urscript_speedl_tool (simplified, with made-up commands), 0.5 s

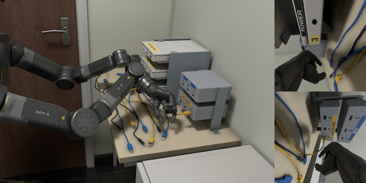R 133 510 772, 11 62 -78, 99 -8 7, 11, tips 15 28 124, 15 66 125, 6 43 74, -10 41 66, -22 39 60. L 0 518 1267, -22 62 76, -94 7 -33, 13, tips 15 -27 125, 15 -67 126, 6 -43 74, -10 -40 66, -21 -40 59. Base. Camera 576, 2 46 89, 100 -4 0

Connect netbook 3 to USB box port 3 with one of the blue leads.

right: speedl(in_tool([0.038, -0.008, 0.031, 0.14, -0.02, 0.11]), a=5)
right: rq_move(226)
right: set_thumb([0.000, 0.000, 0.000])
right: set_index([0.000, 0.000, 0.000])
right: set_middle([0.000, 0.000, 0.000])
right: set_ring([0.000, 0.000, 0.000])
right: set_little([0.000, 0.000, 0.000])
left: speedl(in_tool([0.029, -0.030, 0.035, -0.06, -0.01, -0.04]), a=5)
left: rq_move(221)
left: set_thumb([0.000, 0.000, 0.000])
left: set_index([0.000, 0.000, 0.000])
left: set_middle([0.000, 0.000, 0.000])
left: set_ring([0.000, 0.000, 0.000])
left: set_little([0.000, 0.000, 0.000])
set_base([0.000, 0.000, 0.000])
